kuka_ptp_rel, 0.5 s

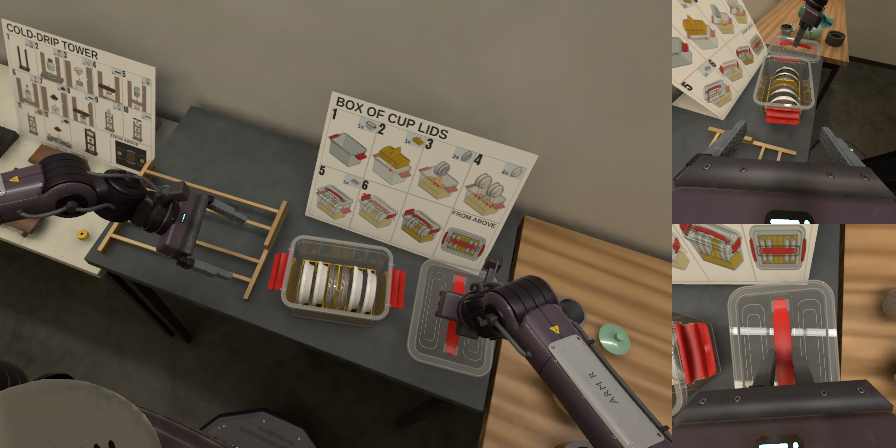R joints 100 63 -117 109 -56 -12 -55, 507 -282 100, 31 5 -95, 13 -99 -1, 22. L joints 91 82 -108 123 -32 21 -121, 430 152 186, 20 -76 -62, -97 -25 0, 105. Torso joints 748. Base. Camera 150 -119 944, 46 13 -88, 37 -93 6

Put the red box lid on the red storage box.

R: PTP_REL {A1 7.71, A2 -2.26, A3 1.96, A4 3.21, A5 -3.60, A6 12.00, A7 -20.39}
R: GRIP(0.0)
L: PTP_REL {A1 -0.03, A2 -0.10, A3 -0.01, A4 -0.11, A5 0.03, A6 0.03, A7 0.01}
